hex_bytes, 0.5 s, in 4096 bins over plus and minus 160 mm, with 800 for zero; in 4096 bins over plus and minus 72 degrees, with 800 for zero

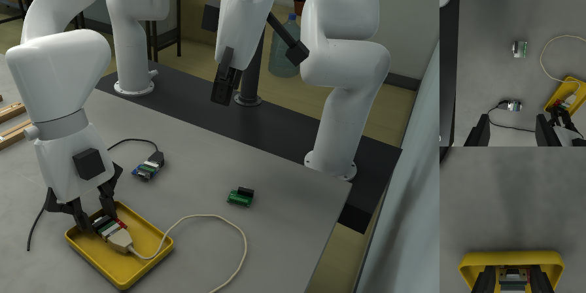R -184 463 442, 24 95 -21, 65 0 76, 39. L 27 268 553, -14 99 4, -27 0 -96, 52. Camera 1297, 3 58 81, 100 -5 0

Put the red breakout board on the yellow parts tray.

7A08046DF8008008007F28008008008008008006A6
